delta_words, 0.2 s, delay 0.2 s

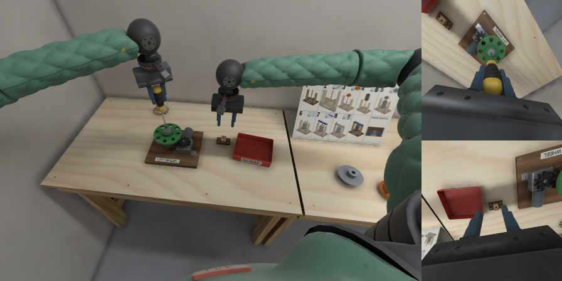R 60 523 536, 0 100 0, -99 0 11, 42. L -185 421 553, -2 100 0, -90 -1 -44, 29. Base. Head -18 49. Camera 720, 0 76 65, 100 0 0

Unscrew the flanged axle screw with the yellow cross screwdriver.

R right 0 L down 2 cw 44 close 28 B500500500 E501500
